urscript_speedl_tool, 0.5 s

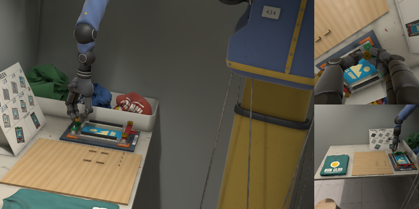R -237 698 2031, -3 100 2, -78 -4 62, 13, tips 0 -20 176, 15 16 178, -15 16 178. Camera 803, 4 28 96, 99 -15 0

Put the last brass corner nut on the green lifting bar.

speedl(in_tool([0.000, 0.001, 0.010, 0.00, 0.00, -0.01]), a=5)
rq_move(255)
set_thumb([0.000, -0.006, 0.002])
set_index([0.000, 0.004, 0.002])
set_middle([0.000, 0.004, 0.002])
